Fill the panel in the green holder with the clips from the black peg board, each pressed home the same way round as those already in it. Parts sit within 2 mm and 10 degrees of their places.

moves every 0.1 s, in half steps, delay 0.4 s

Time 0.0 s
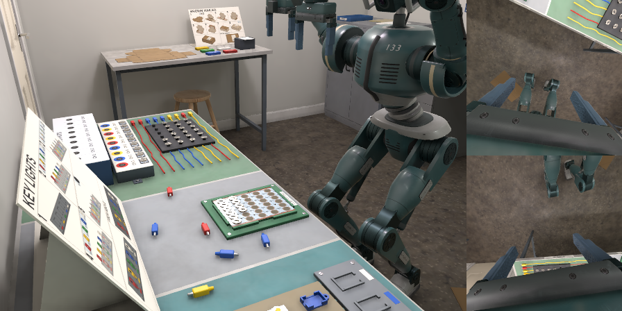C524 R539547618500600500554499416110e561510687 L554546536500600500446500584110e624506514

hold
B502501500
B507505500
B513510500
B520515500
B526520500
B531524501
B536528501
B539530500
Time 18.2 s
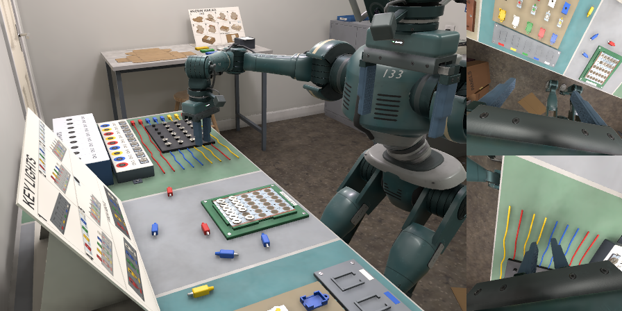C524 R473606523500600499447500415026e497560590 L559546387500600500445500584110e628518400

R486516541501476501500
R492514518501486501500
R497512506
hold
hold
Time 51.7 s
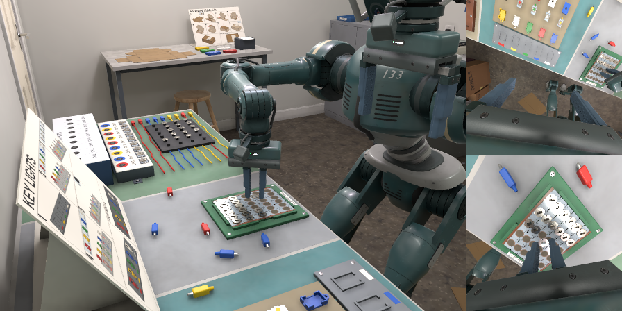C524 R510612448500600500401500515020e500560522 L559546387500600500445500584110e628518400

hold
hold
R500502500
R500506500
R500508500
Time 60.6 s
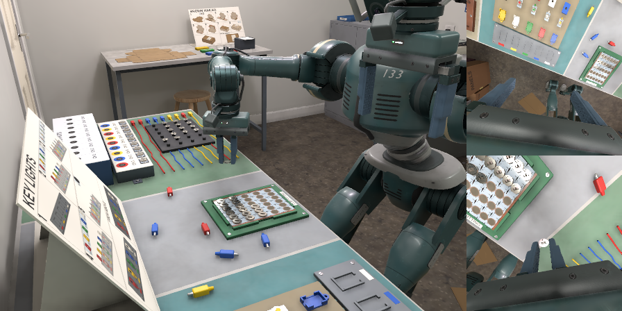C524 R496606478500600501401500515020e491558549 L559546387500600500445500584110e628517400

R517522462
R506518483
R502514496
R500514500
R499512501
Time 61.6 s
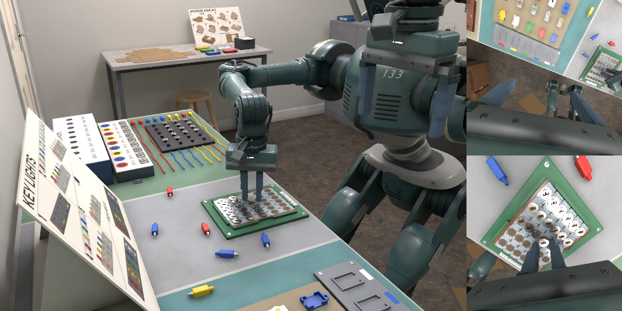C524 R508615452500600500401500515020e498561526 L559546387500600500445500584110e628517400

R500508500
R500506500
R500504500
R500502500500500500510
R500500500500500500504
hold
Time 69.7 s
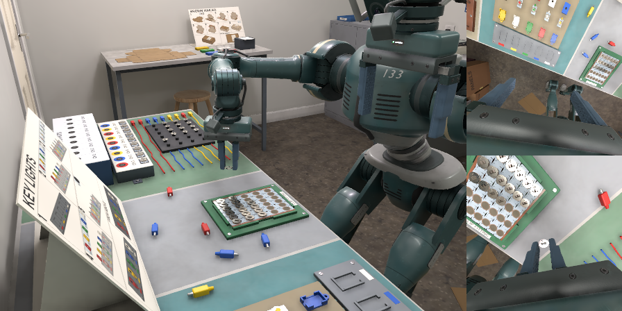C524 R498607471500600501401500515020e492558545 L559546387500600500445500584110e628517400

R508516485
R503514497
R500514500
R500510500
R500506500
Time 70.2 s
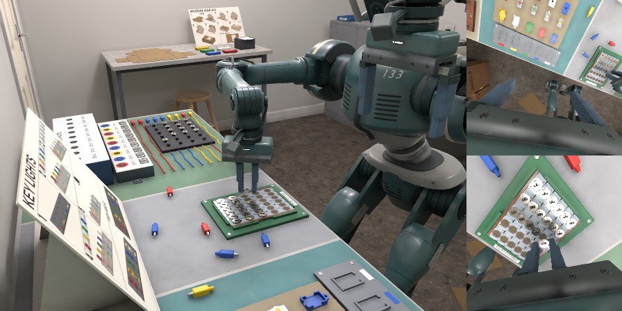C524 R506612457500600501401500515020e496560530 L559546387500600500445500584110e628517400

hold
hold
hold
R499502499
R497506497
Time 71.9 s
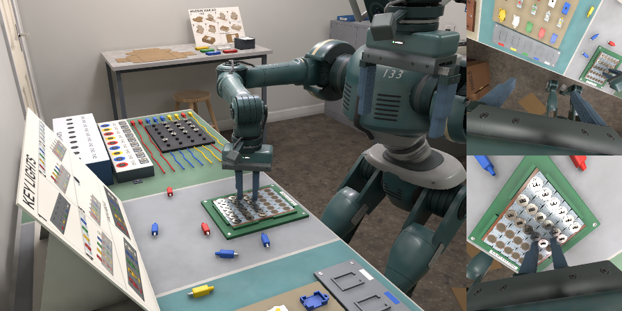C524 R506616456500600501401500515024e496562530 L559546387500600500445500584110e628517400

hold
hold
R500502500
R500508500
R500514500
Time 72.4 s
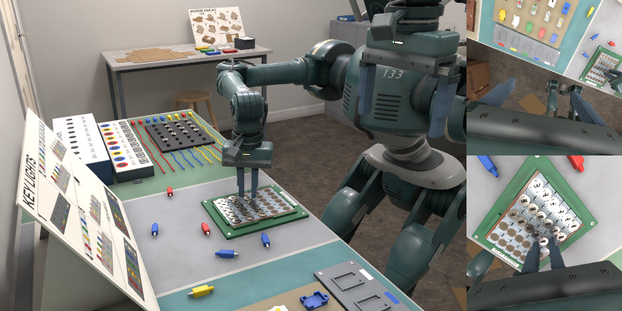C524 R506614456500600500401500515011e496561530 L559546387500600500445500584110e628517400

R500520500
R500524500
R500526500
hold
hold
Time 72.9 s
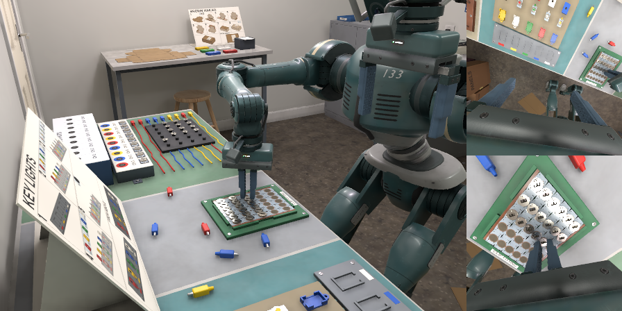C524 R506615456500600500401500515011e496562530 L559546387500600500445500584110e628517400

hold
R499504501
R497484503501498499515
R491470514500492500500
R479464531499484501500
R462470555500472500500
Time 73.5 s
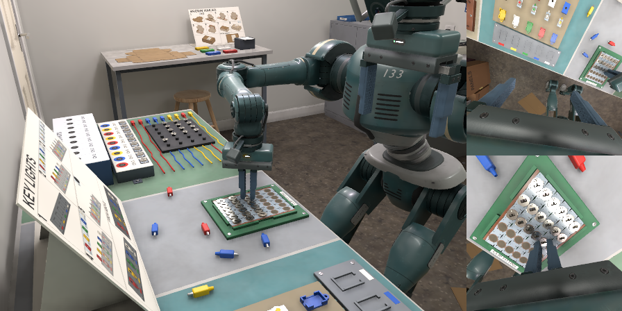C524 R506615456500600500401500515011e496562530 L559546387500600500445500584110e628517400

R445474576501462499500
R434480593501456499500
R429486603500454500500
R429494603500452500500e496494600
R428498604503452500500
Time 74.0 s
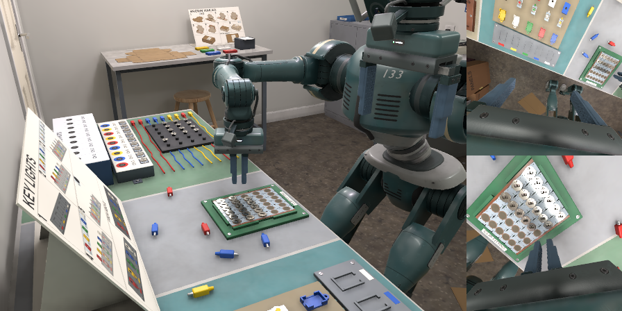C524 R499608465500600500400500498012e494559538 L559546387500600500445500584110e628517400

R428500604503452500500
R428500601501454499500
R429500603501454499500
R429500603500452500500
R428502604501452501500
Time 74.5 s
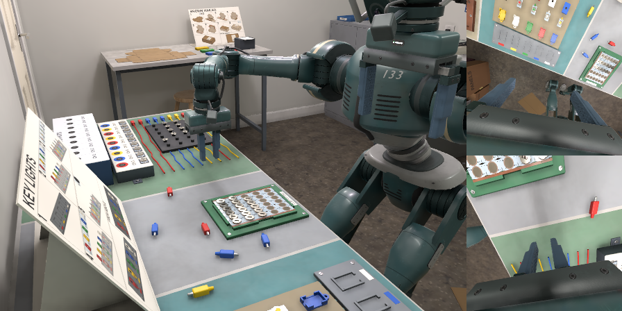C524 R479605494500600500411500455026e491558565 L559546387500600500445500584110e628518400

R429504603503454500500
R431506601501454499500
R429510600500452500500
R434514593500452500500e512498524
R442516582503456500500
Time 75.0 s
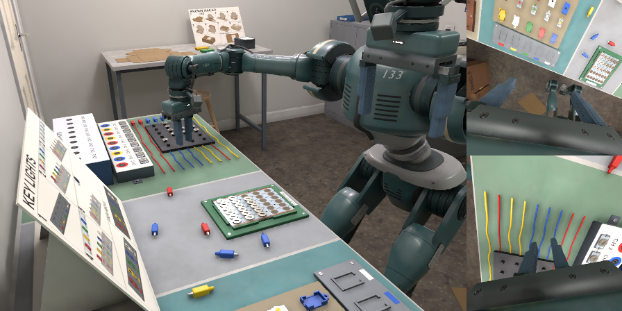C524 R457606525500600500443500418026e497561588 L559546387500600500445500584110e628517400

R460516557501466501500
R478518535500476500500
R490514515500486500500
R497510503
R499506499
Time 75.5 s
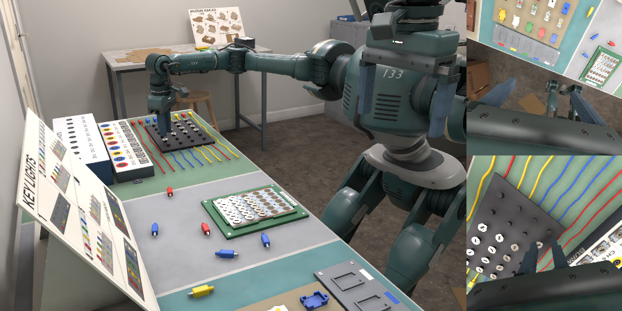C524 R441609547500600500477500403026e499561594 L559546387500600500445500584110e628517400

hold
hold
hold
R500510500
R500520503
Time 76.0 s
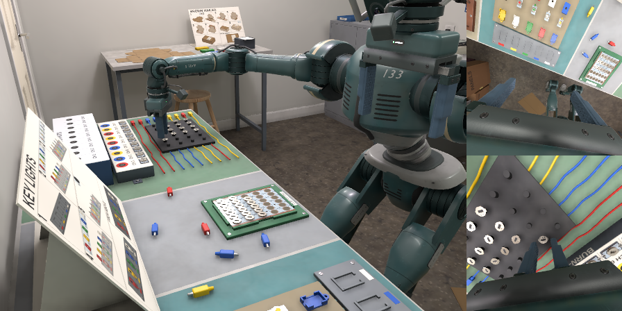C524 R439612550500600500486500401026e500562594 L559546387500600500445500584110e628517400

R500520503
R500512500
R500506500
R500502500500500500474
hold
hold
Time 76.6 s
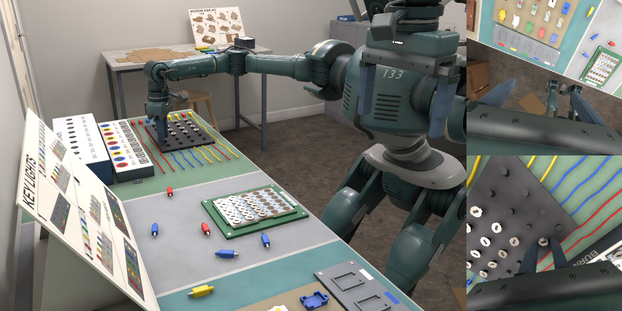C524 R439615551500600500486500401026e500563595 L559546387500600500445500584110e628517400

hold
hold
R500492500
R502482496500502500500
R509474486501508501500
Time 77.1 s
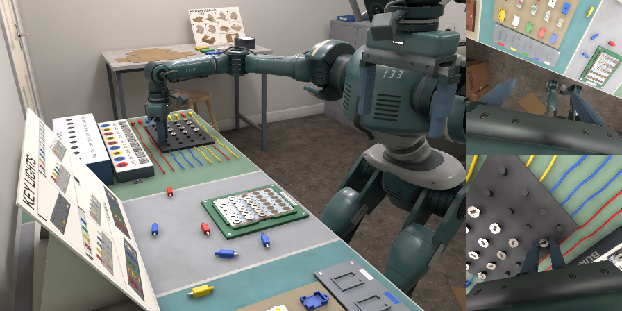C524 R439616550500600500486500401021e500563595 L559546387500600500445500584110e628517400

R521470472501516501500
R538470447500528500500
R552472424499538499500
R562480411500544500500
R569486404500546500500
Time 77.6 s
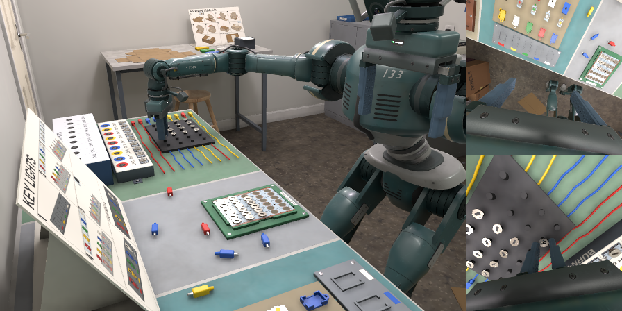C524 R440612549500600500483500401020e500562595 L559546387500600500445500584110e628517400

R569492402499546501500e484490463
R571498400497548500500e483490456
R571500400497548500500
R569502402500548500500
R571500400500548500500
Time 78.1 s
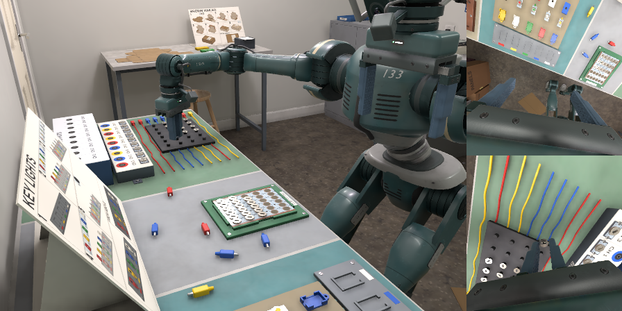C524 R457606526500600501446500416020e496560587 L559546387500600500445500584110e628517400

R571500400497548500500
R571502400497548500500
R569504402500548500500e494490409
R569506402500548500500
R569512404497546500500
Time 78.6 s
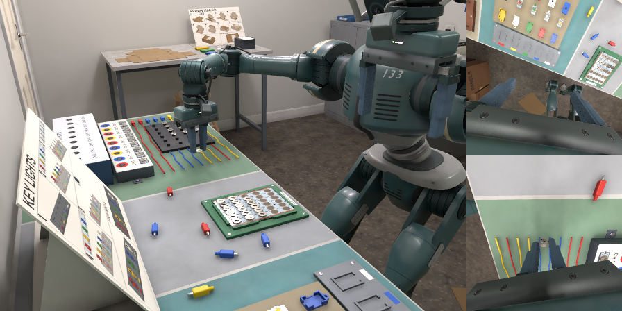C524 R475605501500600501417500444020e492559573 L559546387500600500445500584110e628517400

R565518411497546500500
R555518424499544501500
R540520443499534501500
R522520468499522501500
R509518486499512499500
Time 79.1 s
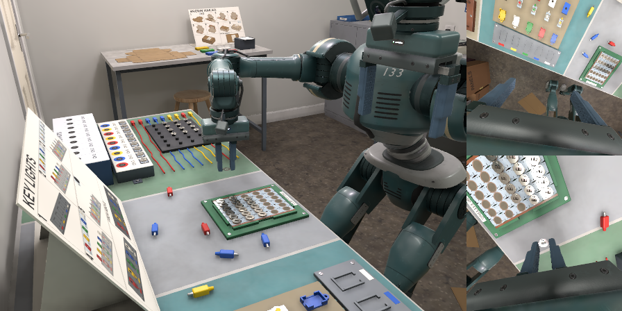C524 R496608471500600500400500490020e492559544 L559546387500600500445500584110e628517400

R502514496
R500512500
R499510501
R499506501
hold
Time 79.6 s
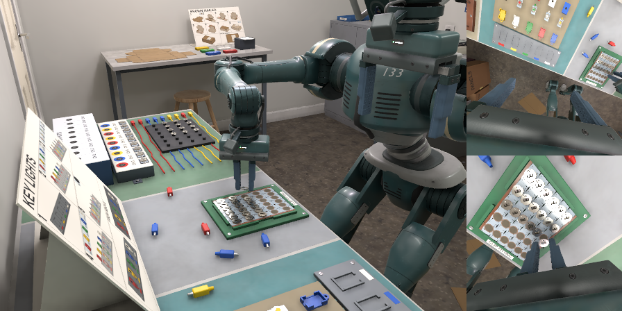C524 R504613461500600500401500514020e494561535 L559546387500600500445500584110e628517400

hold
R501502501
R501506501
R500508500500502500500
R501508499
hold
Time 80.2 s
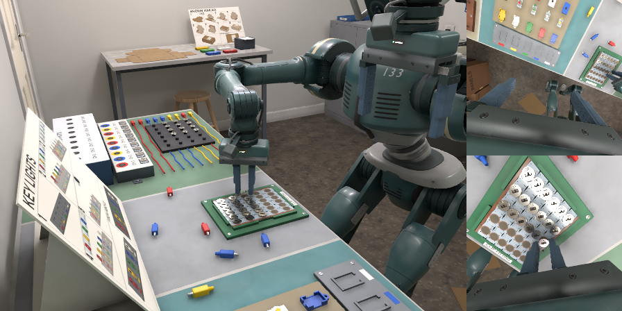C524 R504615461500600500401500514020e494562535 L559546387500600500445500584110e628517400

R500502500500500500510
R500502500500500500504
hold
hold
R497500500
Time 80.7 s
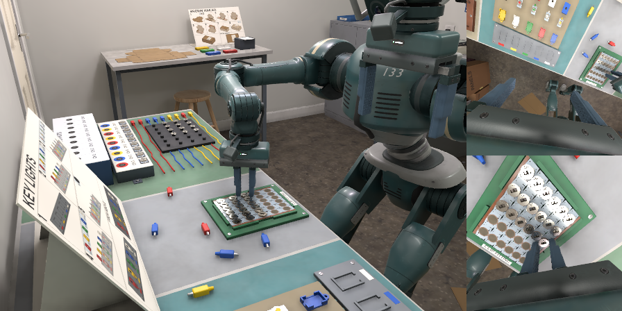C524 R504616461500600500401500515020e494562535 L559546387500600500445500584110e628517400

R499494499
R500486500
hold
R500496500
R500500500500500500487
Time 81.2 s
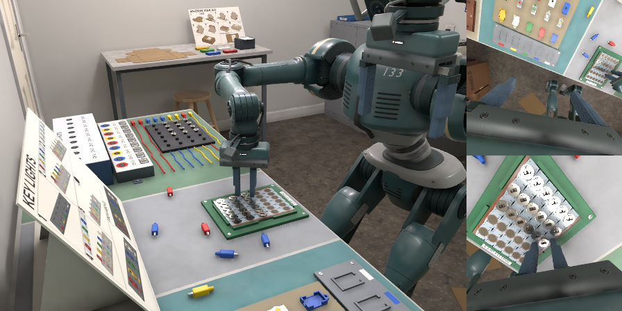C524 R504616461500600500401500515024e494562535 L559546387500600500445500584110e628517400

hold
hold
hold
hold
R500506500
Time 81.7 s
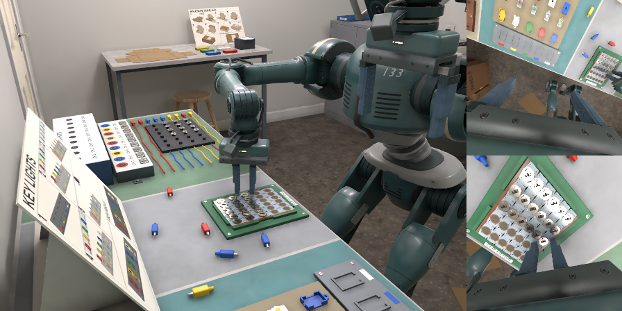C524 R504614461500600500401500515020e494561535 L559546387500600500445500584110e628517400

R500514500
R500520500
R500526500
R500528500
hold
hold
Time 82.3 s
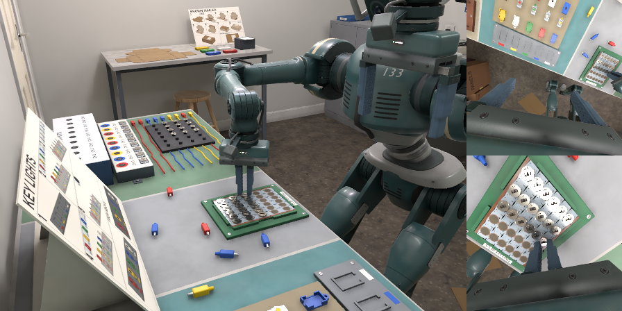C524 R504615461500600500401500515011e494562535 L559546387500600500445500584110e628517400

R500504500
R498484504503500500515
R494470517501506501500
R489464535500516500500
R478468564500528500500
R468474591500538500500
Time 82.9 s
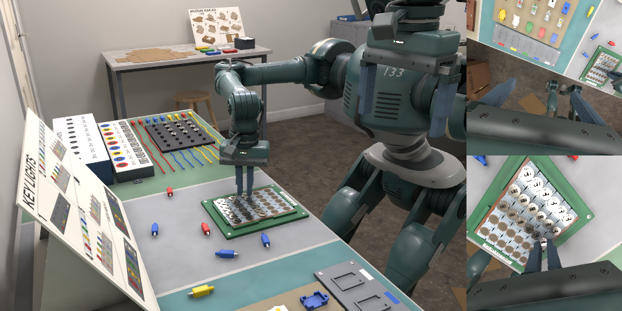C524 R504615461500600500401500515013e494562535 L559546387500600500445500583110e628517400

R463480609500544500500e490484611
R460486618500546500500
R458492622500546500500
R458498622500546500500
R458500622501546499500
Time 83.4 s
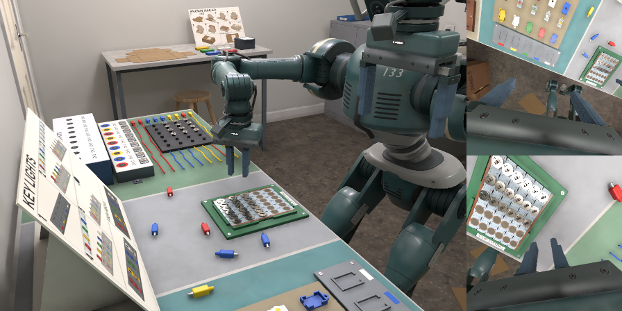C524 R499607474500600500406500534026e491559549 L559546387500600500445500584110e628517400

R458500622501548499500
R458500622501548499500
R460502620500546500500
R458502622501546501500
R458502622503546500500
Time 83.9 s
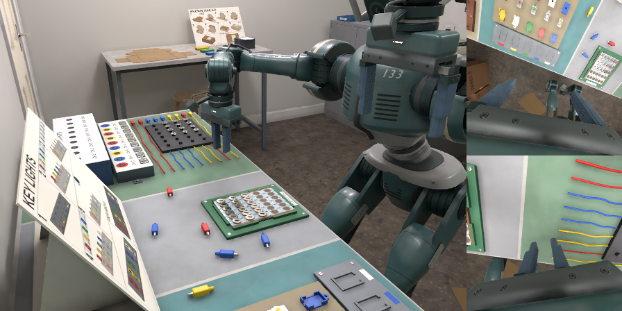C524 R488605508500600500430500572026e495558582 L559546387500600500445500584110e628517400

R460506620501544499500
R460510620500546500500
R463514609501546501500
R466516595501542501500
R475516567500532500500
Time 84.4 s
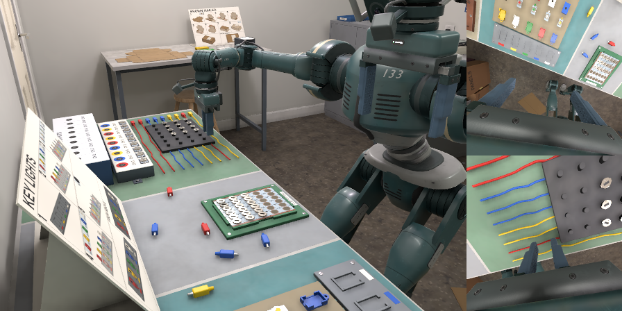C524 R475606545500600500473500596026e512562612 L559546387500600500445500584110e628517400

R486516541500522500500
R495514518501512501500
R498512504
R500508500501500499500
hold
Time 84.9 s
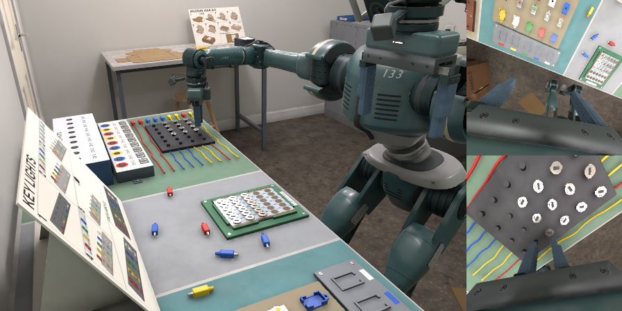C524 R466610570500600499511501599026e522563621 L559546387500600500445500584110e628517400

R500500497500500500500
hold
R500500500
R499510501
R497518500
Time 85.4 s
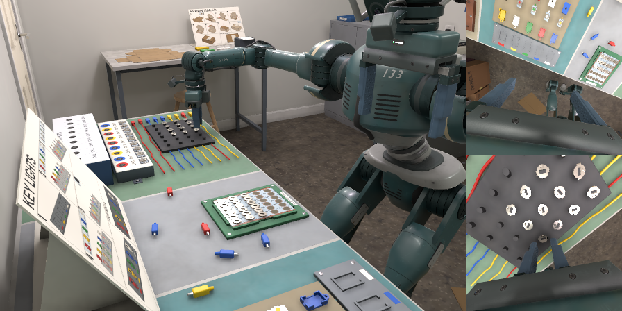C524 R466612572500600500514500599026e522563621 L559546387500600500445500584110e628517400

R499516499500502500500
R500510500
R500506500
R500504500500500500474
hold
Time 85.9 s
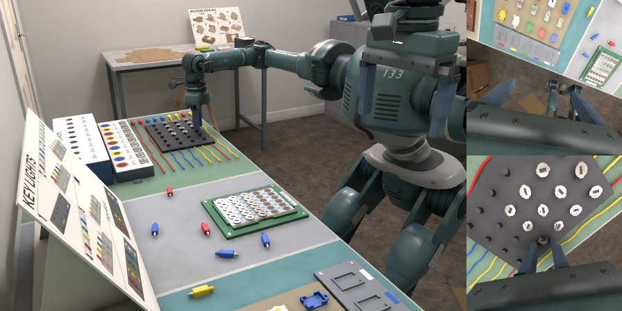C524 R465614571500600500514500599026e522563621 L559546387500600500445500584110e628517400

hold
hold
hold
R500492500
R500482497500498500500
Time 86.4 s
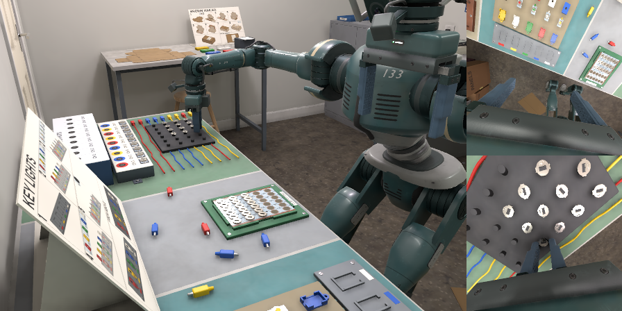C524 R465616571500600500515500599021e522563621 L559546387500600500445500584110e628517400

R506474483500494500500
R515470466500488500500
R526470440500478500500
R535472415500468500500
R543480397500462500500e457490461 Le500500500
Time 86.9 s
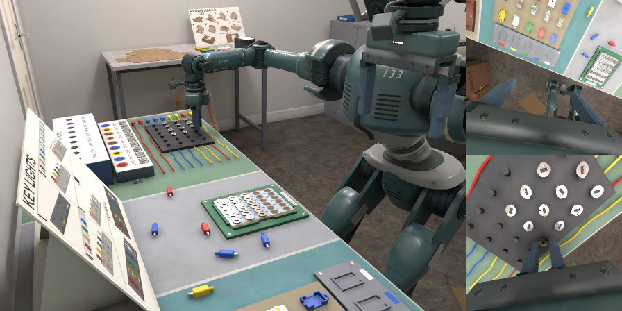C524 R466613571500600500514500599020e522563620 L559546387500600500445500584110e628517400

R546486388499462499500e452486452
R547492387499462499500
R549498385499462499500
R549502385500462500500
R547500387500462500500
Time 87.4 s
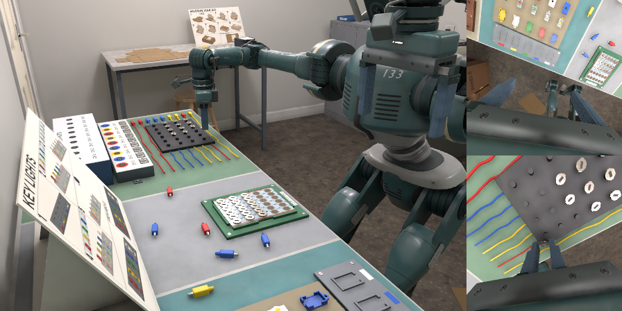C524 R476606546500600500483500599020e512561611 L559546387500600500445500584110e628517400

R547500387499464499500e453490407
R547500387499464499500e459488398
R547500387499462501500e466492394
R549502388499462501500e476490390
R549500385499462499500e484494386
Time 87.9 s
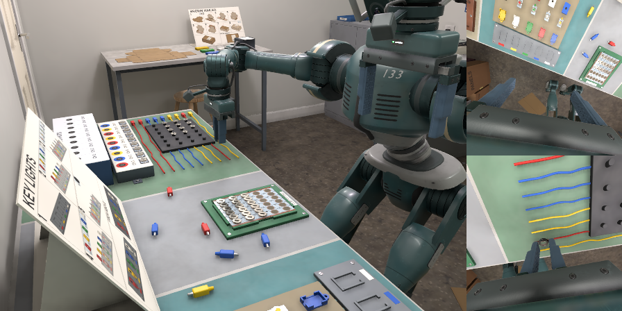C524 R488605518500600501452499588020e499559594 L559546387500600500445500584110e628517400

R547498387499462499500e494496382
R549502385499462501500
R549504385499462501500
R549506385499462499500
R547512390499462499500
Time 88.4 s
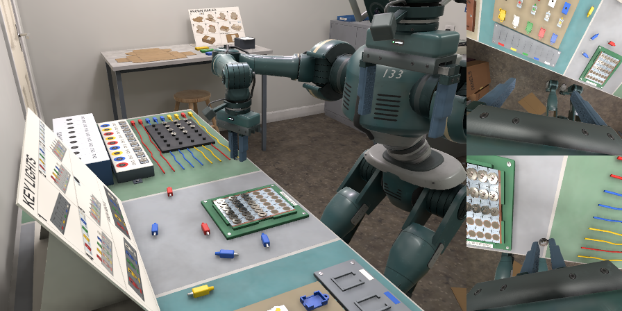C524 R503605483500600501421500562020e491556557 L559546387500600500445500584110e628517400

R544518398499462501500
R538520409499464501500
R524520438499474501500
R512522464500482500500
R503520483500490500500
